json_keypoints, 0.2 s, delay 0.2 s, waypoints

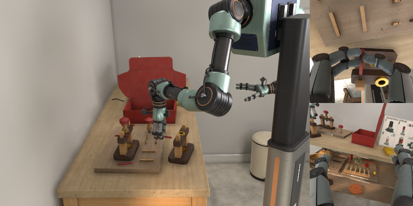R 296 -333 138, 66 75 -7, 74 -63 24, 126, tips 0 -75 146, 12 74 147, -12 74 147. L 310 352 112, 0 0 -100, 43 -90 0, 2, tips 0 11 129, 12 -8 130, -12 -8 130. Base. Camera -543 1222 727, 67 -66 -35, -71 -70 -5
{"right": {"points": [216.7, -422.2, 146.5, 242.3, -286.5, 120.8, 350.1, -379.0, 155.2], "thumb": [0.0, -74.9, 145.6], "index": [11.5, 73.7, 146.7], "middle": [-11.5, 73.7, 146.7]}, "left": {"points": [310.1, 352.6, 231.9, 314.9, 342.6, 111.9, 305.4, 362.4, 111.9], "thumb": [0.0, 10.9, 129.5], "index": [11.5, -8.2, 130.5], "middle": [-11.5, -8.2, 130.5]}, "base": [0.0, 0.0, 0.000]}

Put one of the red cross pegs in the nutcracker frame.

{"right": {"points": [217.1, -422.5, 146.3, 242.6, -286.7, 120.7, 350.4, -379.2, 155.0], "index": [11.5, 73.6, 146.8], "middle": [-11.5, 73.6, 146.8]}, "left": {"points": [284.5, 341.6, 227.9, 288.9, 332.4, 107.9, 280.3, 350.5, 107.9], "thumb": [0.0, 7.8, 128.0], "index": [11.5, -5.4, 129.4], "middle": [-11.5, -5.5, 129.5]}, "base": [0.2, -0.6, 0.000]}
